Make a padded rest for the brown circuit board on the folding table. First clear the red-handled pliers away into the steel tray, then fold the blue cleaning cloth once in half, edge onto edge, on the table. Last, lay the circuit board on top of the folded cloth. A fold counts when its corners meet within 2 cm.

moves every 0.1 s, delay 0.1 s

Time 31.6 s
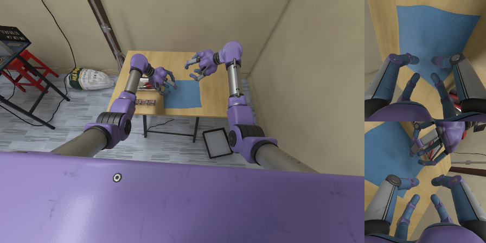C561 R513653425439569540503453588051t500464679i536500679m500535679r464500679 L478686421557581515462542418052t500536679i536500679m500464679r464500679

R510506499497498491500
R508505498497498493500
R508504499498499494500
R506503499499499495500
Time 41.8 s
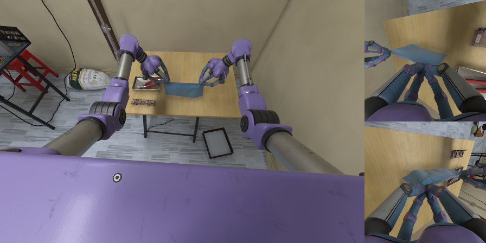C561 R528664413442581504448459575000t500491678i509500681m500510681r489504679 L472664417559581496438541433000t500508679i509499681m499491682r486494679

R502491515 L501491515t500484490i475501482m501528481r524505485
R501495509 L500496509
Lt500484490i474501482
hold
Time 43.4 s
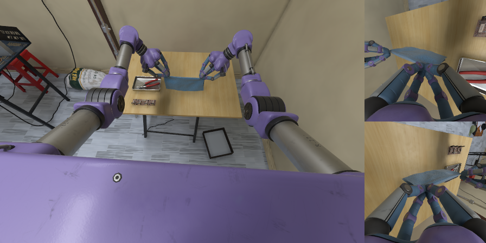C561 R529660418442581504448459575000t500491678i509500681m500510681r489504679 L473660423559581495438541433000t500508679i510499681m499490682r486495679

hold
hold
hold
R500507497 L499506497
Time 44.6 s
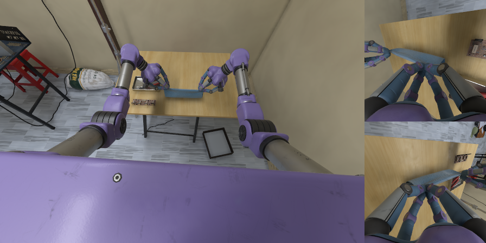C561 R528675405442581504448459575000t500491678i509500681m500510681r489504679 L472675409558581496438541433000t500508679i510499681m499490682r486495679

R498519476 L498519476
R498519476 L498519477
R499519476 L499519477
R499520477 L499520476
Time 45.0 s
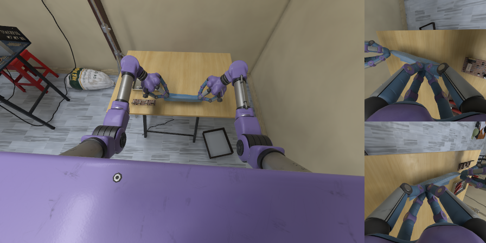C561 R527683394442581504448459575000t500491678i509500681m500510681r489504679 L471683399558581496438541433000t500508679i510499681m499490682r486495679

R499520477 L498520476
R498518478 L498518478
R499517479 L498516480
R499514483 L499514483
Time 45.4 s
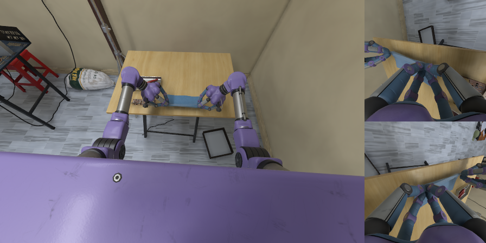C561 R526691385442581504448459575000t500491678i509500681m500510681r489504679 L470691389559581496438541433000t500508679i510499681m499490682r486495679

R499511487 L499511487
R500506493 L499506493
R500502497
hold
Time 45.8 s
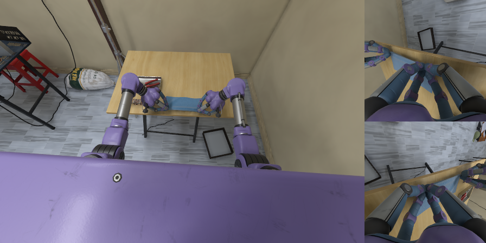C561 R526695380442581504448459575000t500491678i509500681m500510681r489504679 L470695384559581496438541433000t500508679i510499681m499490682r486495679

R500500500 L500500500
Rt500529478i454500459m500453458r545496461 Li474501483m501528482r523504485
Rt500516486i471500476m500468472r531496475 Lt500497495i488501490m501513489r511504491
R500499500t500487500i502500493m500504495r498496494 L500499500t500519500i515501497m501485497r487504498
Rt500477502i527500499m500527500r473496501 Lt500531501i532501499m501466497r471504500
R500498500t500471503i531501500m499531501r470497501 L500498500t500530502i529500501m501467501r468503502
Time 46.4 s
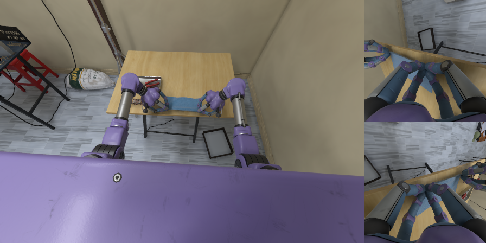C561 R526695380442581504448459575006t500486676i511499677m500511677r487502676 L470695384559581496438541433012t500518678i515500677m500486678r482498676

R500497499t500478502m500525502 L500497499t500521500i525500501m500474501r478502502
R500495498t500490500i512500501r489500501 L500496498t500513500i512500500r489501501
R500493497t500496500 L500494497t500509500r493501501
R500490497i501500500 L500489496
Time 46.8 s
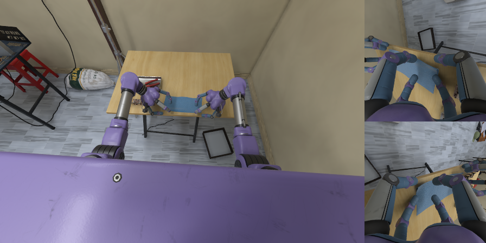C561 R526693379442581504448459575060t500460679i539500679m500539679r460500679 L470693384558581496438541433071t500546679i544500679m500455679r455499679

R500487498t500501500r501500500 L499480498t500499500r499501500
R500485499 L498473501r501500500
R502483500 L492472504497494502500
R505481500 L486476506493488504500t500499500
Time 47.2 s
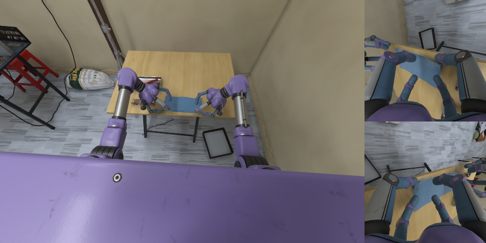C561 R526687378442581504448459575060t500460679i540500679m500540679r460500679 L469684383558581496439541432073t500547679i546500679m500454679r453500679

R509479500 L479483509491486504500
R514478500 L475490511492485505500
R519480499 L473496511492485506500
R524483498 L473499512493485506500
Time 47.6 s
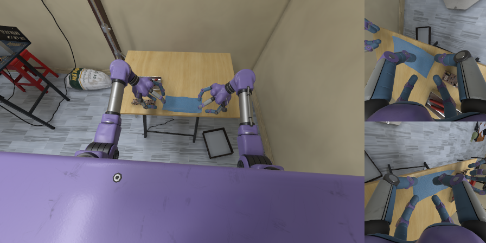C561 R531678378442581504448459575060t500461679i540500679m500540679r460500679 L459678387553585499453528416072t500546679i546500679m500454679r454500679

R528486498 L473502512493486507500
R530487498 L473503512493486508500
R530490499 L473503512493485508500
R530492499 L473503512494485508500
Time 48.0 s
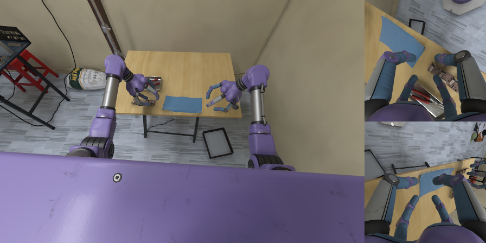C561 R543672377442581504448459575060t500461679i540500679m500540679r460500679 L447679392544590499470514406072t500546679i546500679m500454679r454500679

R527494498 L473503512494486509500
R525495498 L474504511494487509500
R522495499 L477505510495488508500
R519496499 L481506508497491507500
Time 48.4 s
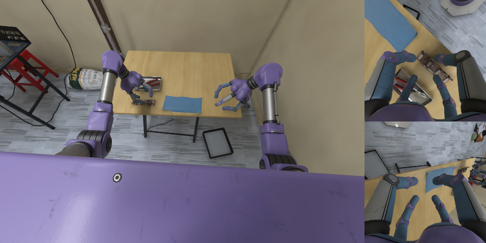C561 R554669376442581504448459575060t500461679i540500679m500540679r460500679 L435680397532595498489502401072t500546679i546500679m500454679r454500679

R512498499 L490504505499495505500
L497501502500498502500
hold
hold
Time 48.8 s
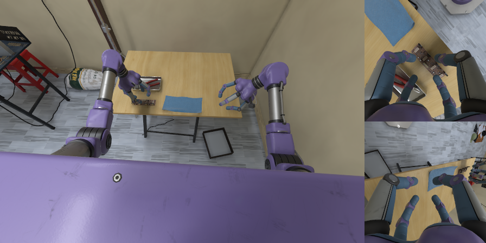C561 R558668376442581504448459575060t500461679i540500679m500540679r460500679 L432682399528596499496500400072t500546679i546500679m500454679r454500679

Lt500501500i512500500m500499500r509500501
Li519500503r508500502
Li519500503r517500494
Li519500501r518500493
Li519500500r517500492
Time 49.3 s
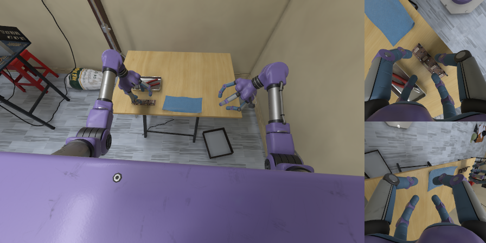C561 R558668376442581504448459575060t500461679i540500679m500540679r460500679 L432682399528596499496500400074t500547679i562500681m500453679r463500679

Li519500499r516500491
Li518500499r516500491
Li514500499r515500490
Li511500499r514500489
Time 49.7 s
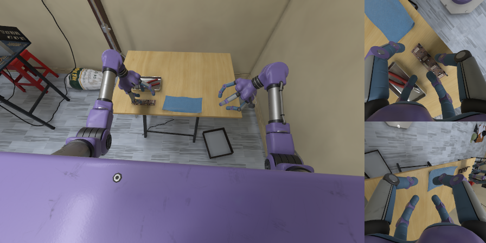C561 R558668376442581504448459575060t500461679i540500679m500540679r460500679 L432682399528596499496500400074t500547679i584500681m500453679r485500668

Li508500499r514500488
Li507500500r513500488
Li506500500r512500487
L500502500500500499500i506500500r511500487
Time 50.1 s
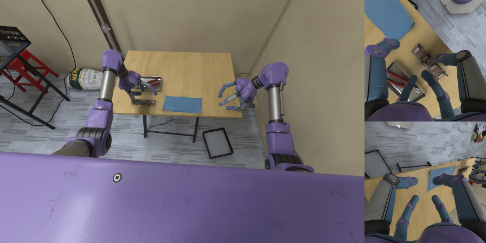C561 R558668376442581504448459575060t500461679i540500679m500540679r460500679 L432682399528596499496500400074t500547679i596500680m500453679r502500654

L499509499500500496500i506500499r510500486
L497518499499500492500i506500499r509500486
L497525499500501491500i506500499r509500485
L498527500500500492500i505500499r508500485
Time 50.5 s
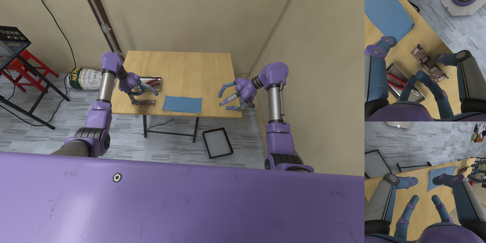C561 R558668376442581504448459575060t500461679i540500679m500540679r460500679 L431686399533594498496499400074t500547679i604500680m500453679r515500637

L499524500500500495500i504500499r507500485
L499518501i502500500r506500485
L500510500
hold
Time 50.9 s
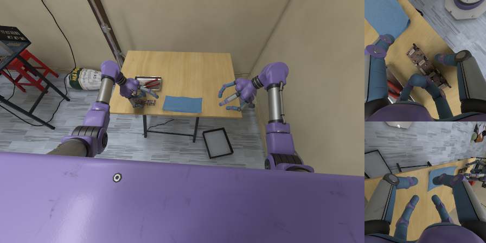C561 R558668376442581504448459575060t500461679i540500679m500540679r460500679 L431695399541591497495499400074t500547679i609500679m500453679r524500619

hold
hold
L500501500
L500504500
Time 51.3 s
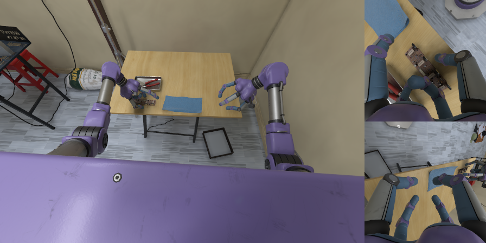C561 R558668376442581504448459575060t500461679i540500679m500540679r460500679 L431696399540591498495500400074t500547679i610500679m500453679r526500613

L500505500
L500506500
L500507499m500499500
L500500499m499498500
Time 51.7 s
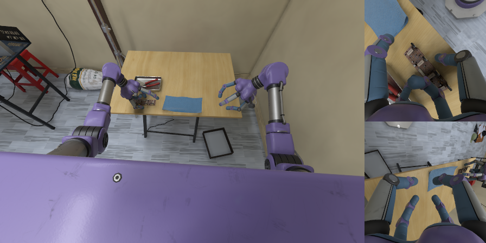C561 R558668376442581504448459575060t500461679i540500679m500540679r460500679 L431698399540591498495500400073t500547679i610500679m501454679r526500613

Lm499496500
Lm498497501
Lm499499501
hold
L500500500m500500501
Lm500500501
L500500500
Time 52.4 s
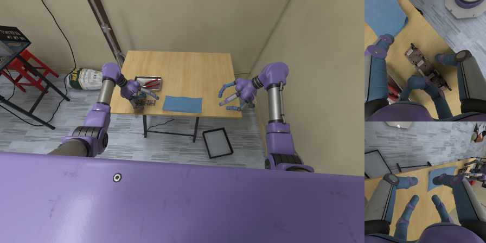C561 R558668376442581504448459575060t500461679i540500679m500540679r460500679 L431697399540591498495500400075t500547679i610500679m500453679r526500613

L500499499m501501500
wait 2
Lm500500499
hold
Lt500486502m499508502
Lt500487503m499508502
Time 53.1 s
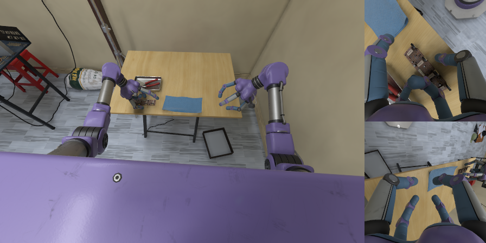C561 R558668376442581504448459575060t500461679i540500679m500540679r460500679 L431697399540591498495500400074t500547679i610500679m501453679r526500613

Lt500485501m500510500
Lt500483498m500513498
Lt500483498m500514497
Lt500481495m500513497
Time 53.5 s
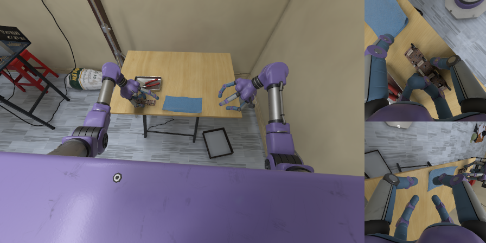C561 R558668376442581504448459575060t500461679i540500679m500540679r460500679 L431697399540591498495500400044t500528680i610500679m500464680r526500613

Lt500478491m500513496
Lt500476488m500514495
Lt500476487m500517493
Lt500475485
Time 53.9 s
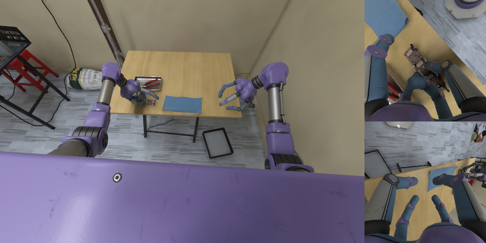C561 R558668376442581504448459575060t500461679i540500679m500540679r460500679 L431697399540591498495500400028t500513678i610500679m501466682r526500613

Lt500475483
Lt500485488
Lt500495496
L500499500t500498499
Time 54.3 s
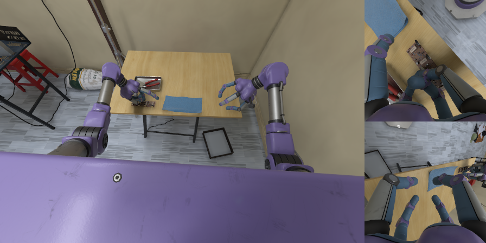C561 R558668376442581504448459575060t500461679i540500679m500540679r460500679 L431697399540591498495500400000t500490664i610500679m500479676r526500613

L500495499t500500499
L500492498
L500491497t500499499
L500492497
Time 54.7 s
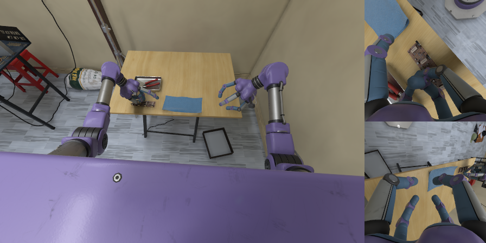C561 R558668376442581504448459575060t500461679i540500679m500540679r460500679 L431695398540592498495500400000t500491665i610500679m500479676r526500613

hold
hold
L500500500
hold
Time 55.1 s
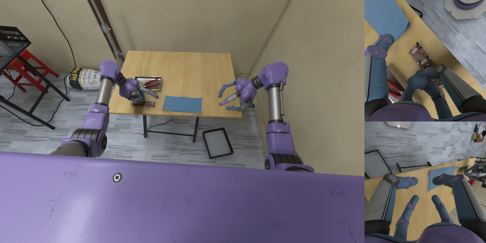C561 R558668376442581504448459575060t500461679i540500679m500540679r460500679 L431693398540591498495500400000t500491665i610500679m500479676r526500613

Lt500515512m499491501
Lt500514505m500492500
Lt500514505m500491500
Lt500515504m500489501
Lt500514503m500488502
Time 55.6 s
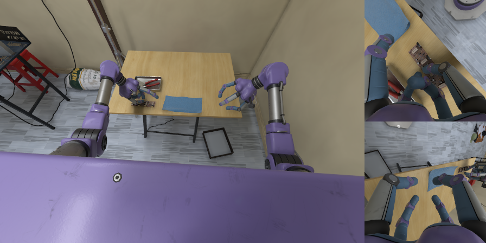C561 R558668376442581504448459575060t500461679i540500679m500540679r460500679 L431693398540591498495500400013t500504672i610500679m500472676r526500613

Lt500514502m500487502
Lt500514502m500490502
Lt500514501m500494501
Lt500517502
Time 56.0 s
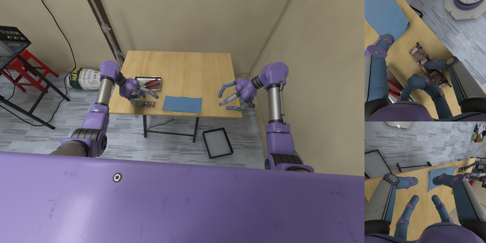C561 R558668376442581504448459575060t500461679i540500679m500540679r460500679 L431693398540591498495500400045t500522676i610500679m500458678r526500613

Lt500517502
hold
hold
hold
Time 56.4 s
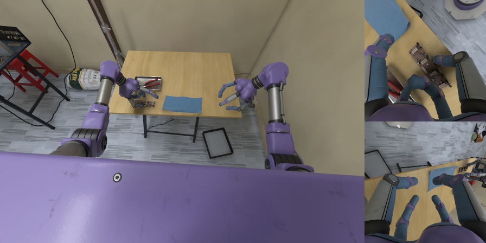C561 R558668376442581504448459575060t500461679i540500679m500540679r460500679 L431693398540591498495500400067t500543678i610500679m500455679r526500613

L507503500500503499500
L513505499500506499500
L513507498500505500500
L510507498
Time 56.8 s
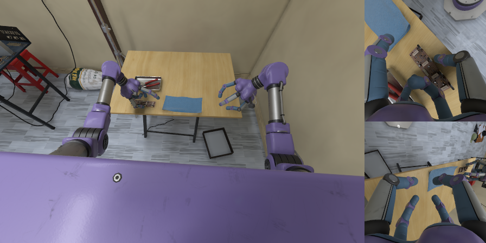C561 R558668376442581504448459575060t500461679i540500679m500540679r460500679 L434694397541591496491500400069t500544678i610500679m500455679r526500613

hold
L502501500
hold
hold
L500501500
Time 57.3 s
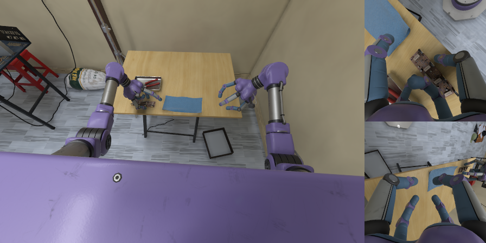C561 R558668376442581504448459575060t500461679i540500679m500540679r460500679 L436696397541591495489500401069t500544678i610500679m500455679r526500613

L500504500
L500506500
L500506500
L500506500
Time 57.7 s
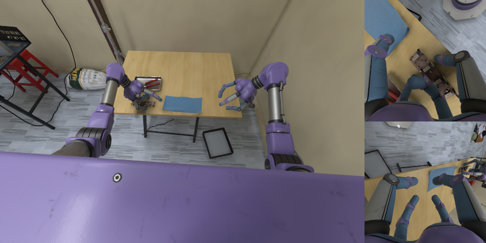C561 R558668376442581504448459575060t500461679i540500679m500540679r460500679 L436698397541591495489500401069t500544678i610500679m501456679r526500613

L500500500t500501501m499499501
Lm498498501
Lm497497501
Lm497497501
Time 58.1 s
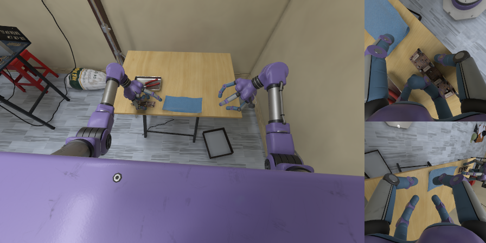C561 R558668376442581504448459575060t500461679i540500679m500540679r460500679 L436697397541591495489500401070t500545679i610500679m500456679r526500613

Lm497497501
Lt500499499m497496501
hold
L500500500500500500500
Lm498496501
Lm500497501
Lt500501501m501499500
L500500500t500491501m502498500
Lt500488503m501499500
Lt500485501m500509501
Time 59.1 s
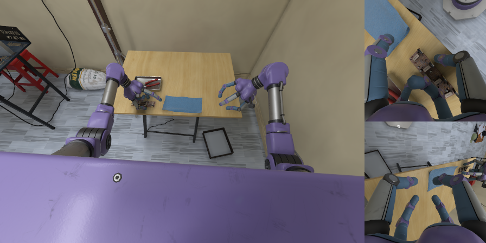C561 R558668376442581504448459575060t500461679i540500679m500540679r460500679 L436697397541591496489500401070t500543679i610500679m500453679r526500613

Lt500500499m500508502
Lt500494498m500510500
Lt500485499m500507497
Lt500484498m500510500
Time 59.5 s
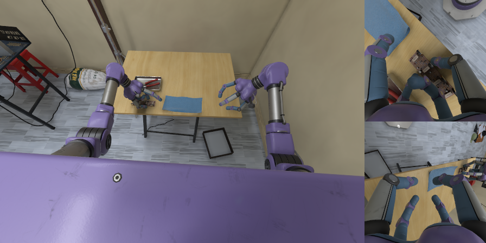C561 R558668376442581504448459575060t500461679i540500679m500540679r460500679 L436697397541591495489500401053t500533679i610500679m500460681r526500613

Lt500486497m500508501
Lt500482494m500513497
Lt500478490m499516494
Lm499517493
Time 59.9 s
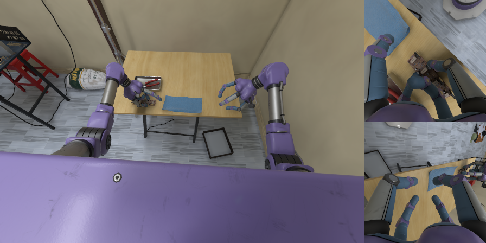C561 R558668376442581504448459575060t500461679i540500679m500540679r460500679 L436697397541591496489500401039t500521681i610500679m501462682r526500613

Lt500483491m498521492
Lt500485492m497523491
L500501500
L500494500
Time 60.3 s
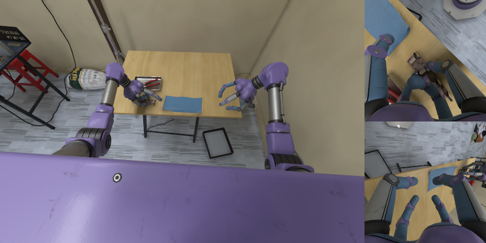C561 R558668376442581504448459575060t500461679i540500679m500540679r460500679 L436697397541591496489500401037t500517680i610500679m502459682r526500613

L502485499
L511476499
L521473499
L532479499
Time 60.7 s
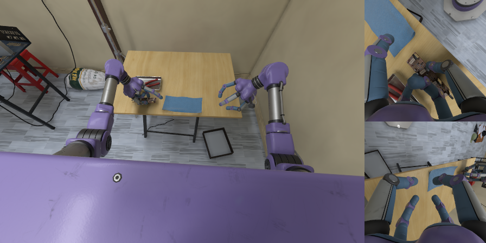C561 R558668376442581504448459575060t500461679i540500679m500540679r460500679 L439690397541591496489500401037t500516679i610500679m499459683r526500613

L540488498
L544496498500499500500
L543499498
L528500499
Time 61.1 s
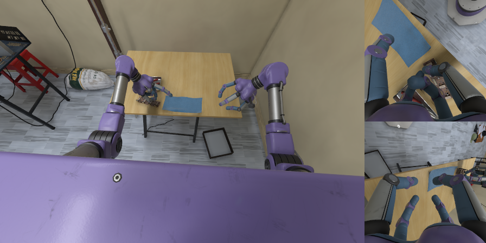C561 R558668376442581504448459575060t500461679i540500679m500540679r460500679 L456685396540591496490500400000t500502672i610500679m499482674r526500613

L511500500
hold
hold
L500500500t500510506m501487505
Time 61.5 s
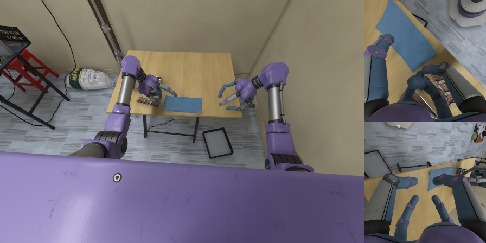C561 R558668376442581504448459575060t500461679i540500679m500540679r460500679 L461685396540591496490500400000t500502672i610500679m499482674r526500613

Lt500514503m501489502
Lt500515503m501489502
Lt500515502m501489501
Lt500514502m500488502
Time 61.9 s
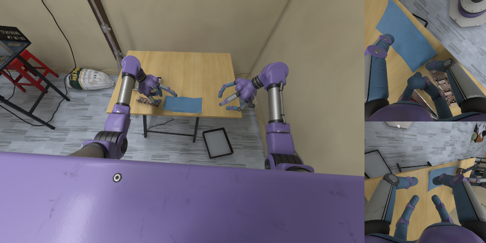C561 R558668376442581504448459575060t500461679i540500679m500540679r460500679 L461685396541591496490500400026t500517676i610500679m500470676r526500613

Lt500514501m500487502
Lt500515500
Lt500517502
Lt500512502
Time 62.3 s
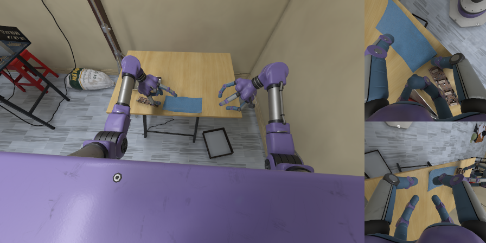C561 R558668376442581504448459575060t500461679i540500679m500540679r460500679 L461685396541591496490500400059t500536677i610500679m500457679r526500613

Lm500499500
hold
hold
L490501501500501499500
L479502503499501497500
